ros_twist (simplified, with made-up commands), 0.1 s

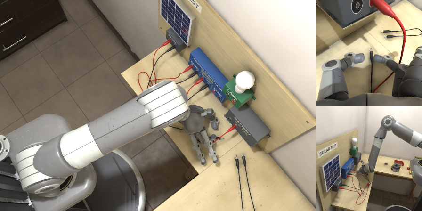R 629 -123 34, 49 -61 -62, -68 -72 17, 22, tips 0 -24 158, 30 125 157, 0 21 160, -30 125 157. Base. Camera 272 -275 1388, 15 26 -95, 85 -52 0

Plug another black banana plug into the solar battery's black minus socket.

twist: {linear: {x: -0.016, y: -0.010, z: 0.007}, angular: {x: 0.00, y: 0.00, z: 0.00}}
gripper: {position: 0.021}
thumb: {thumb_x: 0.000, thumb_y: 0.000, thumb_z: 0.000}
index: {index_x: 0.000, index_y: 0.000, index_z: 0.000}
middle: {middle_x: 0.000, middle_y: 0.000, middle_z: 0.000}
ring: {ring_x: 0.000, ring_y: 0.000, ring_z: 0.000}
cmd_vel: {linear: {x: 0.000, y: 0.000}, angular: {z: 0.00}}
